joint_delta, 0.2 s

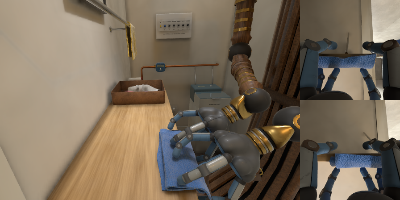R joints -18 -2 -53 81 -60 -69 44, 444 173 858, 84 0 -55, 39 71 59, 103, tips 0 -61 179, 62 0 179, 0 61 179, -62 0 179. L joints -26 -41 16 106 -26 -13 -4, 443 321 857, 84 0 -55, -39 71 -59, 104, tips 0 62 179, 62 0 178, 0 -62 178, -61 0 179. Torso joints 597. Base. Camera 534 632 1202, 3 -93 -36, -100 -2 -3

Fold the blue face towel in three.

R500499500501500501499489t500504499i495500500m500495499r505500499 L500500499501500499500488t500495499i494500499m500506499r505500499 B500500500
